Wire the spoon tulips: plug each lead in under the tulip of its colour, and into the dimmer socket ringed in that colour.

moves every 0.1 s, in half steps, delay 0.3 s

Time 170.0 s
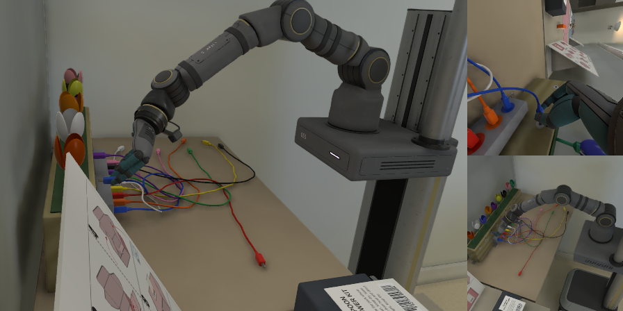C520 R454581427436574478533500405001t513531604i513550605m506538553e533505493

R492500501
R488500498
R485500496501502498500
R485500496
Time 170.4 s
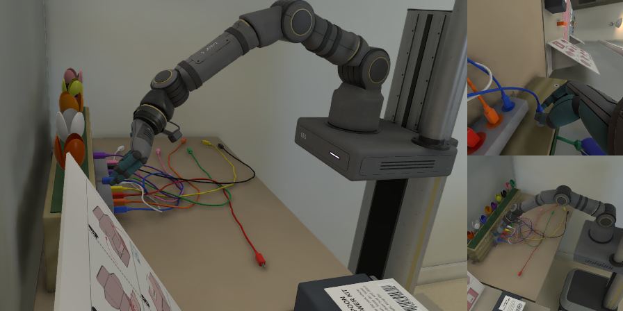C520 R453581427437575480530500405000t513531604i514550605m506538553e534505492

hold
Ri501489496
Rt500513495i501487495
Rt501515494i502485494
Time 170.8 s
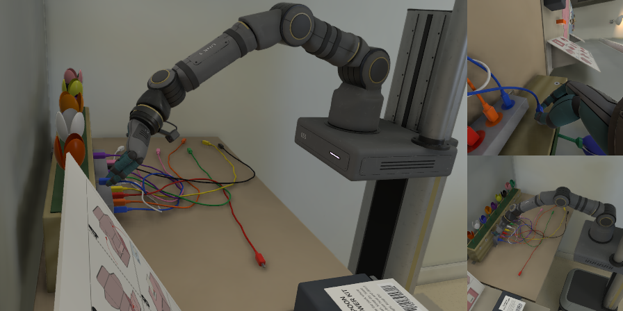C520 R452581427437575481529500404000t514531604i514550605m506538553e533507491

Rt501517493i503483493
Rt501519492i503481492
Rt501520491i503479490
R493500502t501519492i500480491
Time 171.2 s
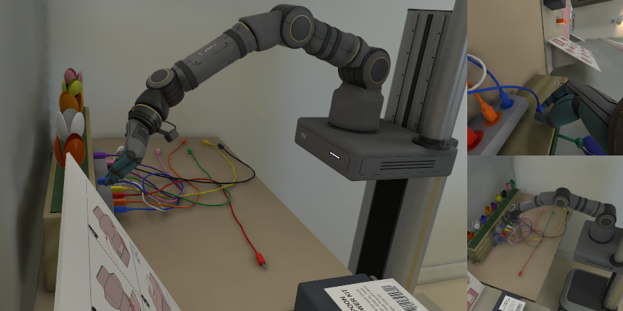C520 R451581426437576481529500404000t514531604i513550605m506538553e533508491

R493502499i497482491
R486500501t503518493i502482493
R482500503i503483493
R483500502
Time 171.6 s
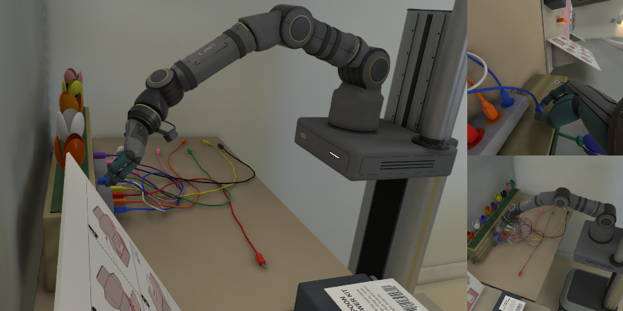C520 R451581427437576481529500404000t513532604i515549605m506538553e533508491

R483500499t500517493
R482500500
hold
hold
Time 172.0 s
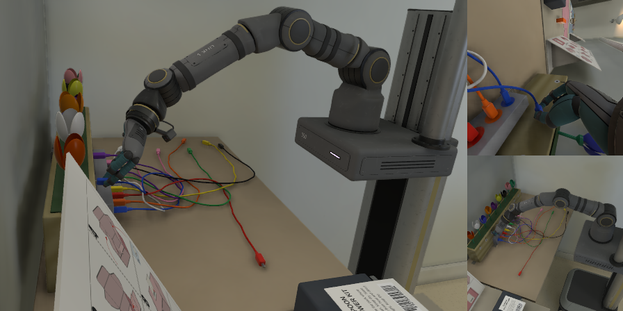C520 R450581427437576481529500404000t515532604i515550605m506538553e533509490

hold
hold
R491502505t500509497i501492497
R495502506t500499500i500499500
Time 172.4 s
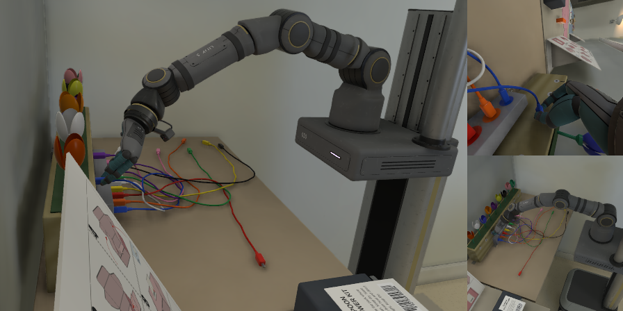C520 R449581426438576481530500404000t514531604i514549605m506538553e532511490

R498502506i500501500
R501498508t500498500i500501500
R505486509499502502500t500498500i500501500
R511470512499506502500t500497500i500502500
R518452522499516502500t500497500
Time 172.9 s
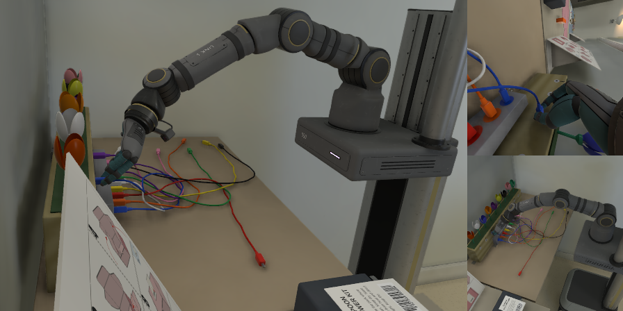C520 R449581427437576481529500404002t514530604i514552605m506538553e533510490

R524442537500528500500i500500499
R527452568500538500500t500497500m500500501
R525468596500546500500t499497500i499500500m500499505
R523486620500552500500m500498506
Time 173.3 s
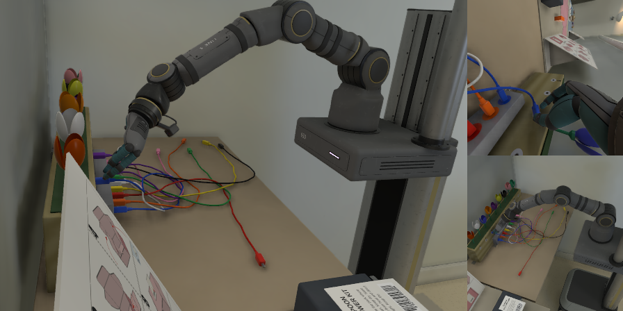C520 R451577428436575483525500403006t514527604i514554605m506538553e534505491

R523496633501554498500m500499506
R522502637504554498500i499500500m500500504
R521504639504554498500m500501504
R520504640503554500500m500500502
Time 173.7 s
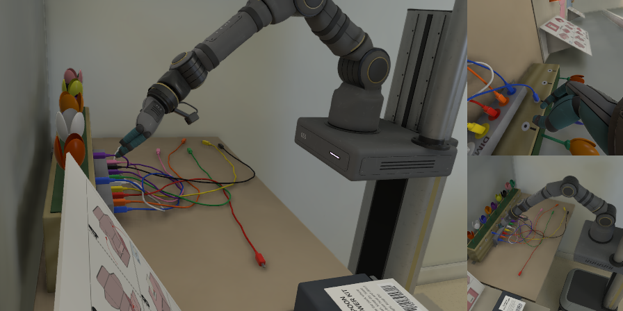C520 R454571442433574498502499400008t513524604i513555605m506536557e539491498

R518506639500556500500t499499500m499500502
R517508640500556500500
R515512639500556500500
R514514638502556501500
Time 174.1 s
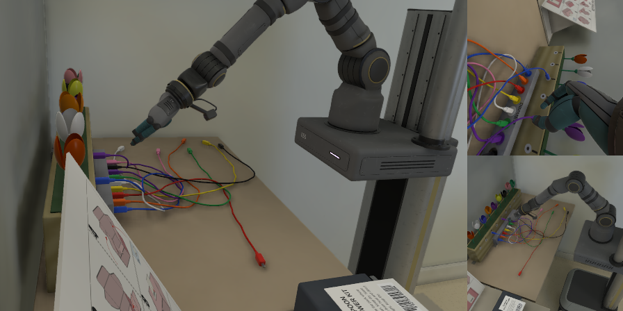C520 R458572463436575517475501403009t513524604i513555605m506536561e546483500

R515516636502556501500
R515516636502556501500
R514518638502556501500
R514518638500556500500
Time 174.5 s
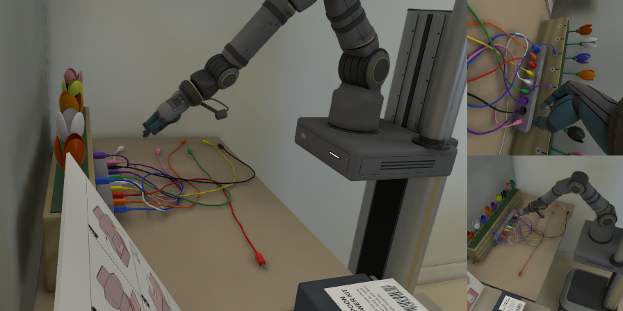C520 R461574484443575534449500414009t513524604i513555605m505536562e551480497

R514518638500556500500
R514518638500556500500
R514518638502554501500
R514520638502554501500
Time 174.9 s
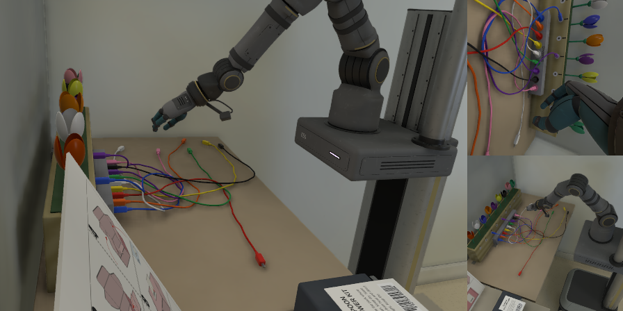C520 R463577505455575549427500432009t513523604i513555605m505536562e552480493

R515520636502554501500
R515522636500554500500
R513528635500556500500
R513538632500554500500
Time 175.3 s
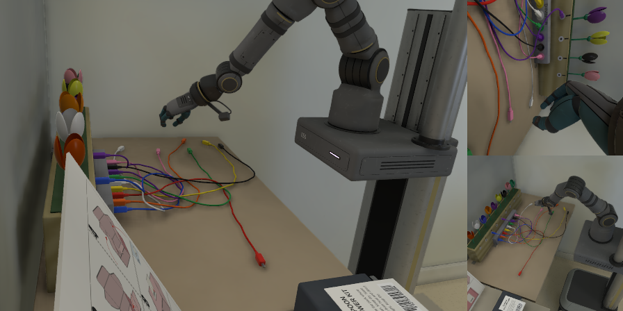C520 R466580526470575559411500455009t513523604i513555605m505536562e550483491

R511550625502554501500
R510556611503550500500
R508558594502544501500
R507548570500534500500
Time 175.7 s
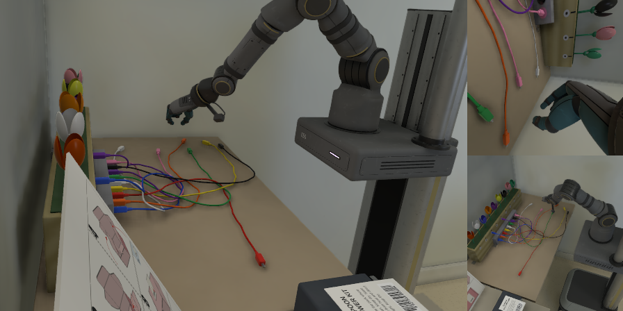C520 R469584546488575565402500482009t513523604i513555605m505536562e544490490

R505538551500524500500
R503522531500514500500
hold
hold
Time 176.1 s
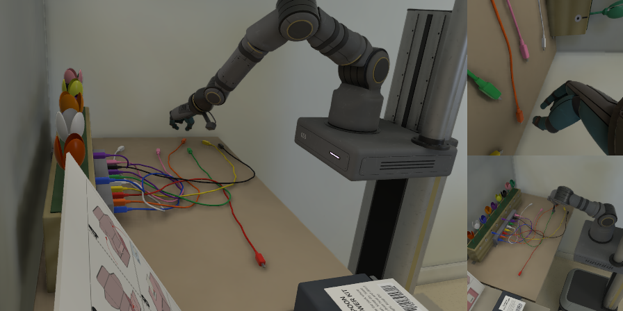C520 R470593560503574567400500504009t513523604i513555605m505536562e537502489

hold
R500500500
hold
hold
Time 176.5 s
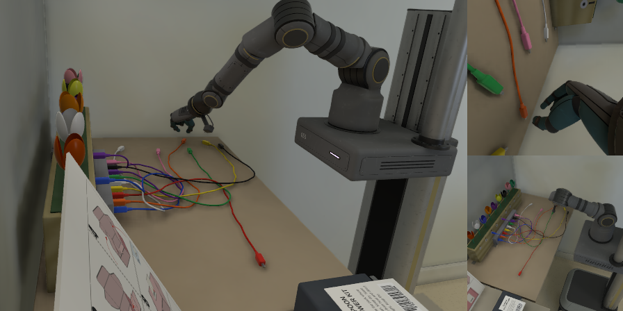C520 R471595563506574567400500509009t513523604i513555605m505536562e535506489

hold
R502510504500502500500
R502522507
R502540510500504500500
R502548510
R502544507
R500532503
R499520502
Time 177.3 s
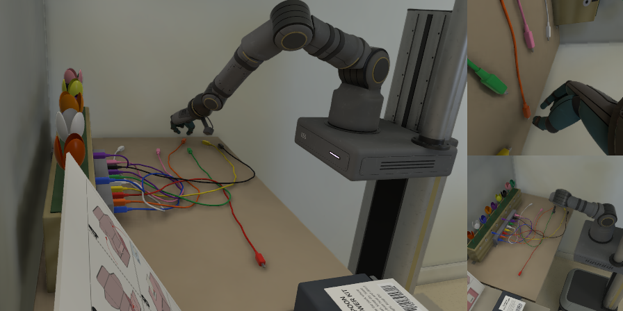C520 R471597564507574567400500510009t513523604i513555605m505536562e534508489

hold
hold
hold
hold
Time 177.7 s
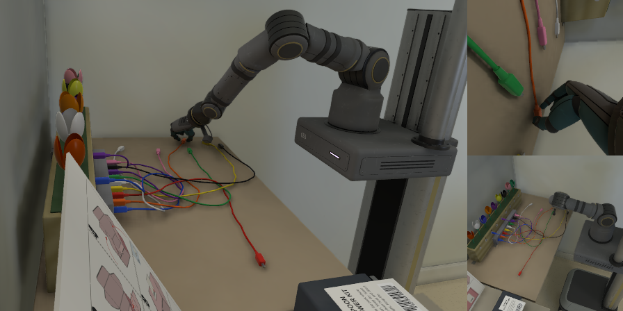C520 R471603564507574567401500511009t513523604i513555605m505536562e532513489

Rt500502500i500498500
Rt500504500i500496500
hold
Rt500503500i500495500
Rt500503500i500495500
Rt500503500i500495500
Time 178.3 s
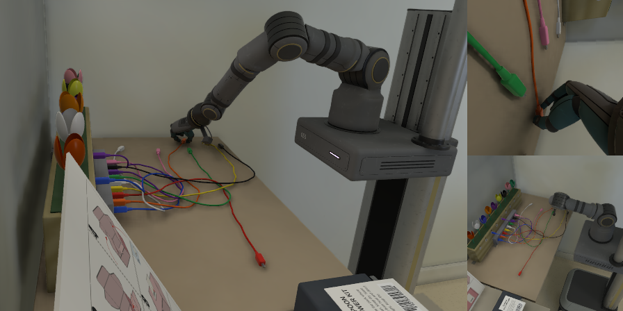C520 R471603565507574567401500510007t512526604i513553605m505536562e532514489

Rt500503500i501494500
R502500501i501495498
Rt501510497i502488495m500500498
Rt502517494i503482492m501500497
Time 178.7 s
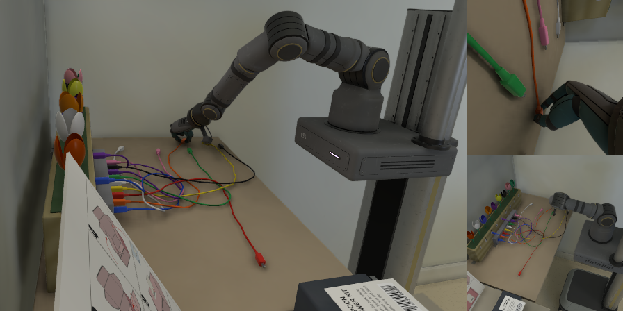C520 R471603564507574567401500510003t513528604i513550606m505536562e532513489

R500498500t502513495i502488495
R499484494500498500500t501508497i501494498m500500497
R499468489500494500500m500500497
R498444477500484500500
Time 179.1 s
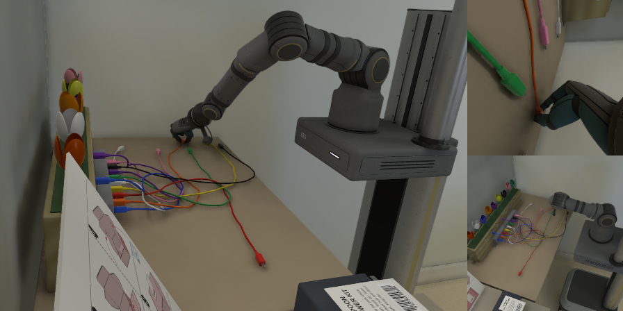C520 R471603565507574567401500510001t513528604i513547605m505537560e532513489

R499426466500474500500t501507498m500500497
R496422445500462500500
R496426427500454500500
R491438407500450500500m500500498
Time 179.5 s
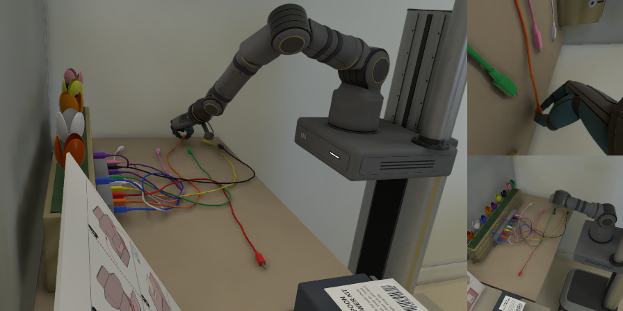C520 R471598563504574567400500507001t513528604i513548605m505537557e533510489

R490448396500448500500
R488456389500448500500t501508497i501492497m500500498
R487460386500448500500t501507498i501493498m500501498
R487462383498448499500
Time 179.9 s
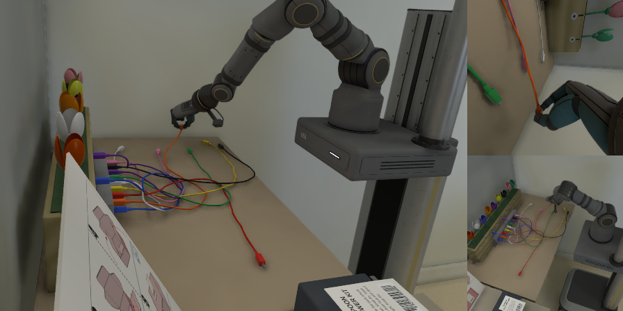C520 R470588552489574566401500484002t513528604i513548605m505537555e539495492

R487462383498448499500
R486464382498446499500i501493497
R486468382500446500500
R486472382500446500500
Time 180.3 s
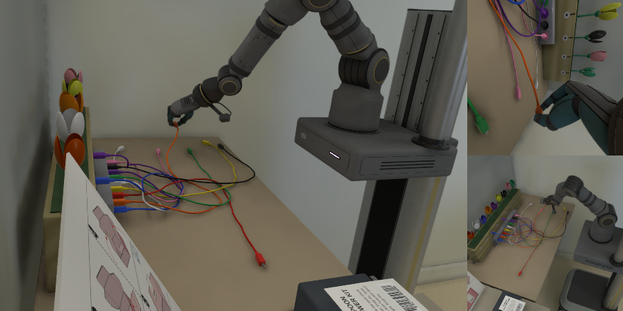C520 R467582535472574561409500458002t513528604i513548605m505538553e546486494

R486476382500448500500t501509497i501492497
R486480382500448500500t501508498i501493498
R486486382498448499500
R484490381497448500500t501507498
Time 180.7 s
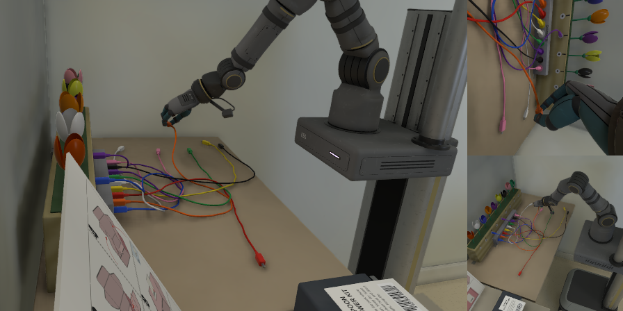C520 R465577517457574551424501435002t513528604i513548605m505538553e551480497

R484492381497446500500t501508498i501491497
R484494381499446502500t501507498i501492497
R485494379500446500500t501509497i501490496
R484496381500448500500t501507498i501493498
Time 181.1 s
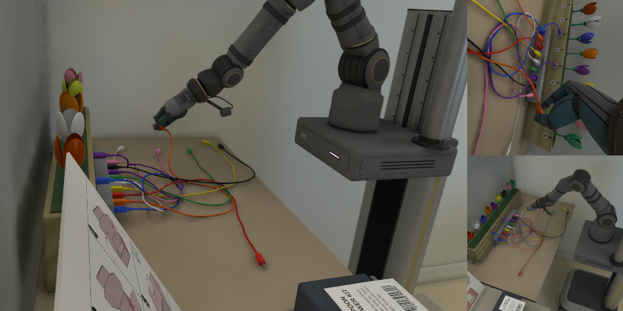C520 R462575498445574538444501417002t513529604i513548605m505538553e551478499

R484496381498448499500t501508497i501492497e473522501
R483496382498448499500t501507498i501493498
R484496381498446499500
R481498384500446500500
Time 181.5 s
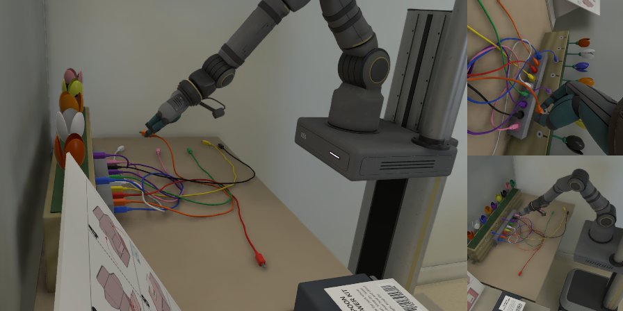C520 R459574480437574521469501405002t513529604i513548605m505538553e549480501

R479500387499446502500
R474508396499448502500
R468518407500448500500t501508497i501492497
R466528425500452500500t502510497i502490497
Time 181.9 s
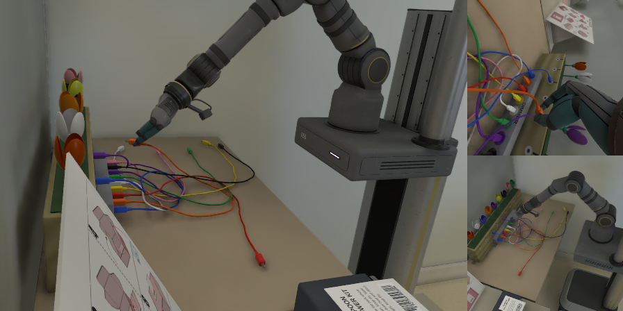C520 R456574461433575503495500400002t513528604i513548605m505538553e544484501

R463536447500460500500t502512496i502488495
R470534470500470500500t502514495i503487494
R477526487500480500500t502516494i503485493
R488516495t502518493i503484493
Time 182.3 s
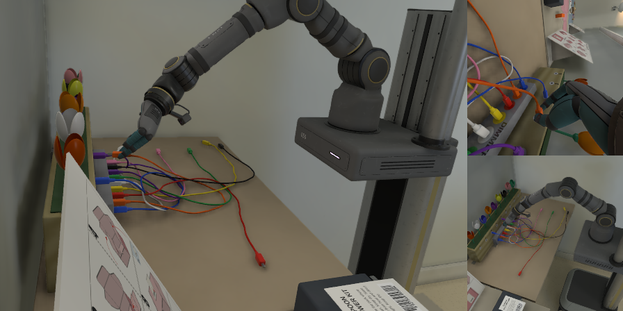C520 R452576446435574486522500402002t513529604i514548605m505538553e537494497

Rt502515495i501487495
Rt503508498i497492497
Rt505505499i494493497
Rt506505499i497492497
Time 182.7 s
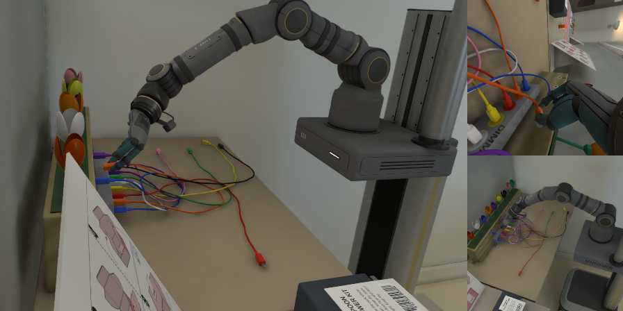C520 R448580443437575479532500405000t511530603i520547605m505538552e532503496

Rt505507498i500493498
Ri501494498
R500498500t501509497i501493497
R496498499501502498500t500510497i501491497
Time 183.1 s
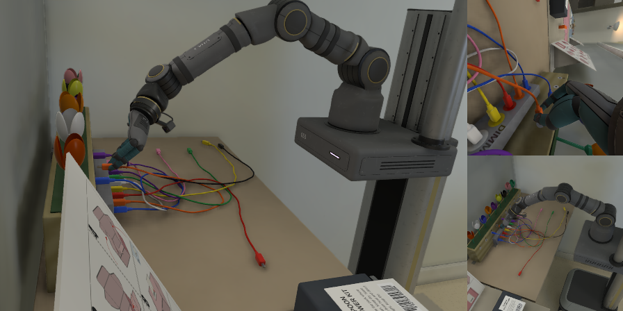C520 R448581443437575478533500405002t514528604i514548605m505538552e532504496

R491498495501504496500i501490497
R487498494502504494500
R485498493t501510497
R484498494
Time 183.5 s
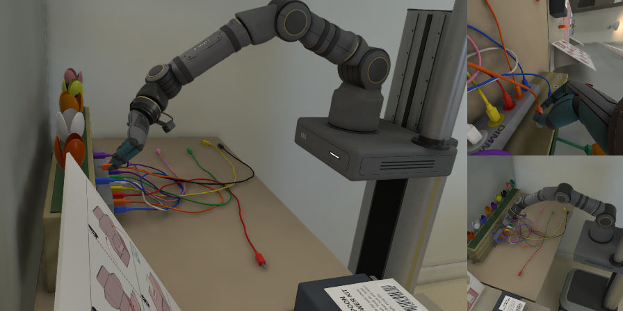C520 R448581443437575479532500405002t514529604i513548605m505538552e532504496

R485500496
hold
R490500500t500512496i502488495
Rt500515495i503485494
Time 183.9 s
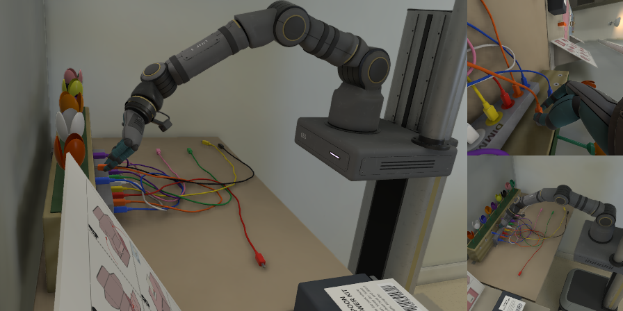C520 R446581442439576480531500405001t515529604i513548606m505538552e532507495

Rt500517494i503483493
Rt500519492i503481492
Rt501521491i503479490
hold
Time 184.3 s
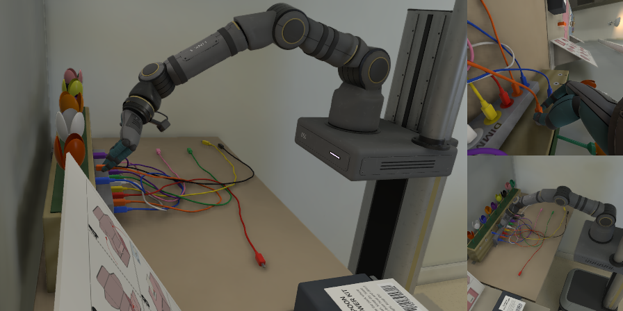C520 R446581442439577480531500405001t515529604i514548605m505538552e531508494

R493498502t501520492
R489498501t501519492i503480490
R486498501t500518492i503481491
R483500502t500518493
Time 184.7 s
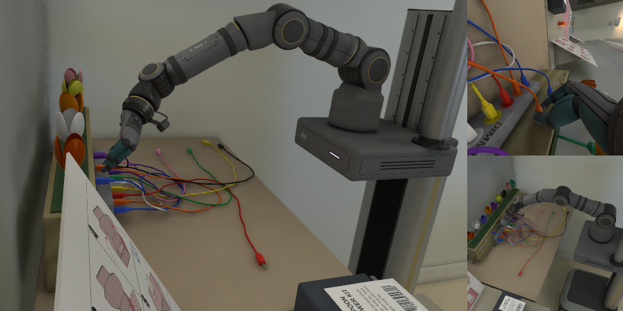C520 R445581442439577480531500405000t515530604i514548606m505538552e531508494

R482500500t500518493
R482500500i504482492
hold
R486500501t499518493i503483493
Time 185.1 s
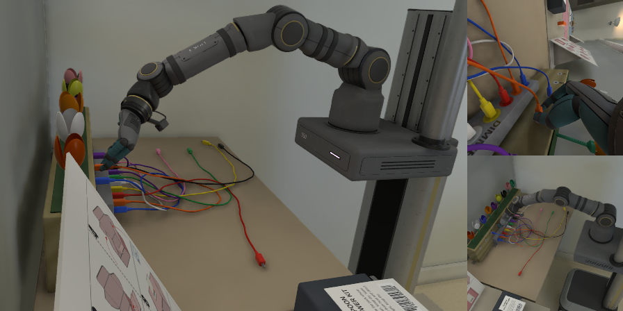C520 R444580442439577480531500405001t515529604i513548605m505538552e531509494

hold
hold
hold
hold
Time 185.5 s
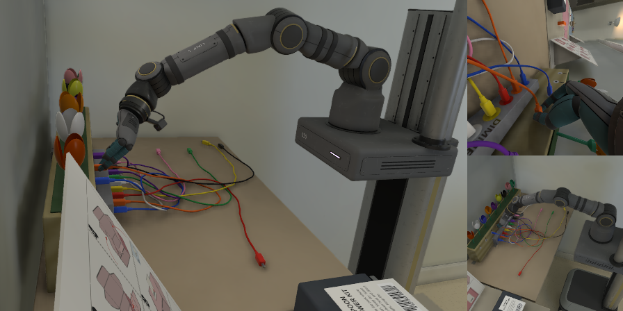C520 R444580442439577480531500405001t515529604i515547605m505538552e530511494

R493502502t499510497i499489496
R497502503t500501500i500499500
R499502504t500499500i500501500
R502500504t500498500i500501500
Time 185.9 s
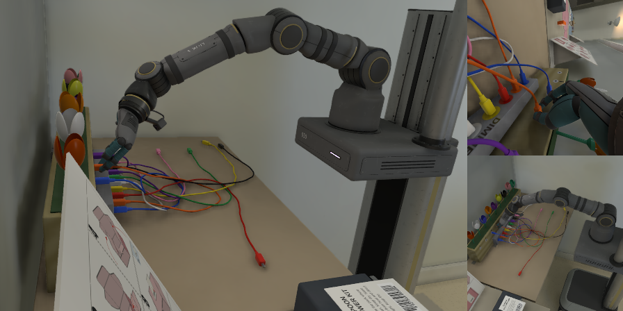C520 R443580442439577480531500405000t516530604i518548606m505538552e530511494

R506488505498502499500t500498500i500502500
R512472507498504496500t500497500i500502500
R516456508493510489500t499496500i500503499
R523446506488516483500t500498500i500503499
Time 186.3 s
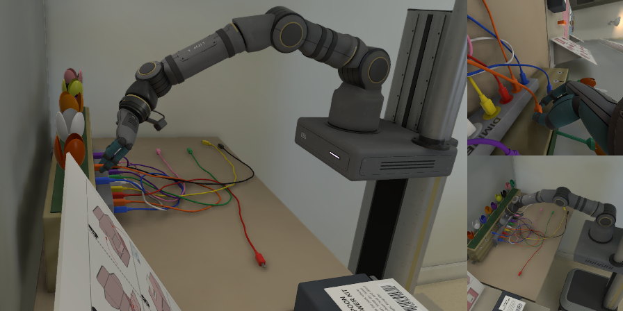C520 R444580442439576480531500405004t516528604i518550606m505538552e530510495

R533454501481520476500t499499500i499503500m500499502
R542466493473524473500t498499500i497502500m500500505
R553480486467524471500i497501500m500500505
R560490484464526471500t498499500i497500500m500500505
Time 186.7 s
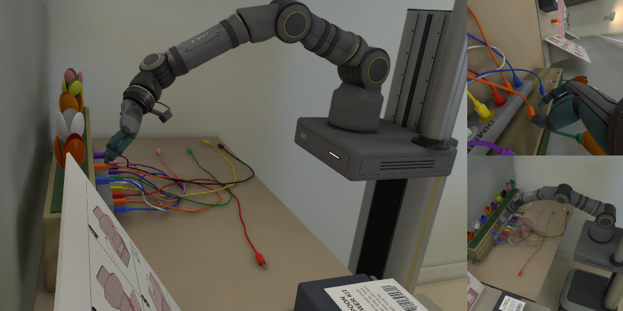C520 R446574443442579481526495403008t516525604i518553605m505538552e532505495

R564496482464524471500i497500500m500500505
R565498481463524470500
R565500481464522468500m500500503
R565502481464522468500
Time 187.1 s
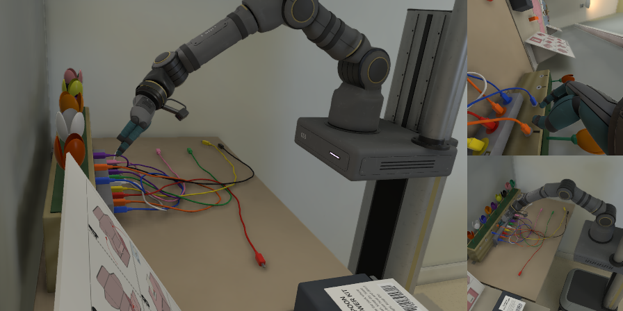C520 R454571441451583474511477403010t514524604i515555606m505537558e535497497

R565504481465520466500
R565508481467520468500
R562512481468520466500t499500500
R562514481468518466500
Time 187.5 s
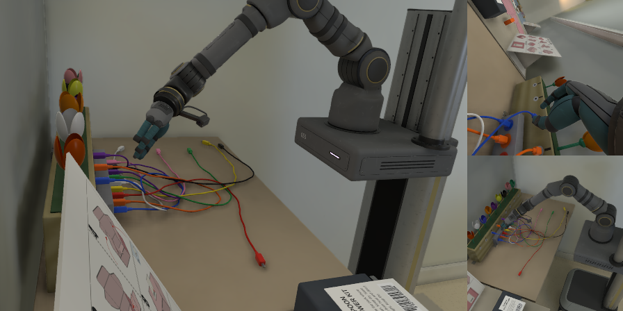C520 R464572437460584464495459409010t513524604i513555606m505537562e537492500

R562516481470518465500
R561518483471518463500
R562520481474518463500
R562520481474516463500
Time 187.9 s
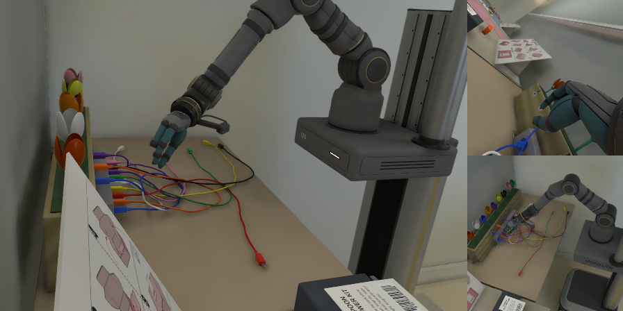C520 R474573434471583453477446419010t513524604i513555606m505537562e538490501

R563520480476516463500
R562520478478516461500
R561520480480516461500
R561520480482516459500
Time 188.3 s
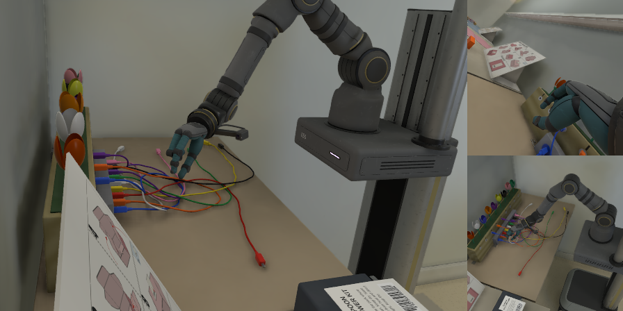C520 R484576430482580444460441430010t513524604i513555606m505537562e538490502

R562520481482516459500
R563522480485518459500
R562522481486518457500
R561526480487518459500
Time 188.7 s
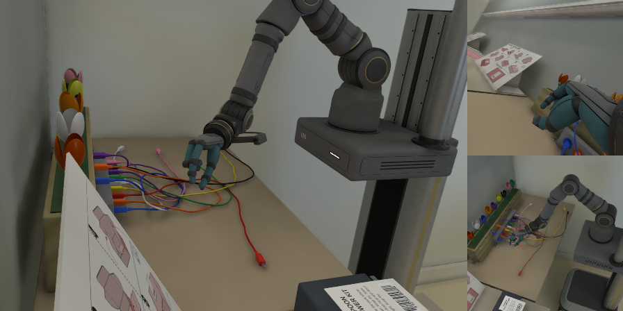C520 R493579427493577436443445440010t513524604i513555606m505537562e538491501

R556530482489518457500
R554536482490518456500
R551540482491520457500
R550544484493520455500
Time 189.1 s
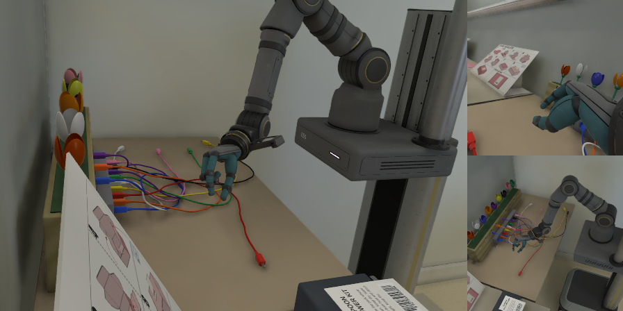C520 R503582424502572431426455450010t513524604i513555606m505537562e538492500

R548548485494522457500
R547548487496522455500
R543546486499522458500
R539540488500520462500
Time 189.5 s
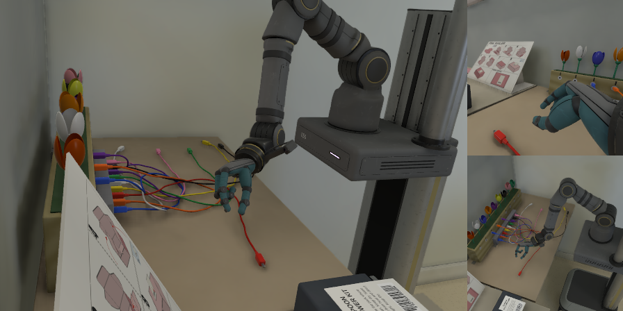C520 R511588421511567427413471460010t513524604i513555606m505537562e536495498

R529530490505516468500
R521520494507510475500
R511512496
R506506499505504491500
